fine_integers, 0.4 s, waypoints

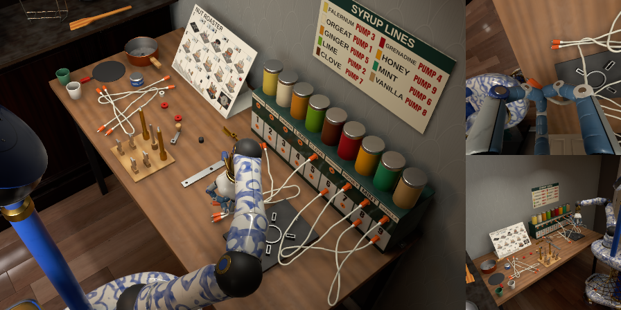R 409 135 215, -17 20 -97, 62 -74 -26, 1, tips 0 -8 129, 9 1 134, -9 1 134. Base. Camera -20 -502 1324, 38 53 -76, 81 -59 0
40881,13481,21464,-27176,-9902,1332,128,0,-811,12907,894,104,13412,-872,128,13423,0,0,0

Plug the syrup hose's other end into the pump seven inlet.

44004,13891,22553,-27746,-2968,21,517,0,43,12367,-1388,-786,11370,1420,-781,11392,16,-30,2
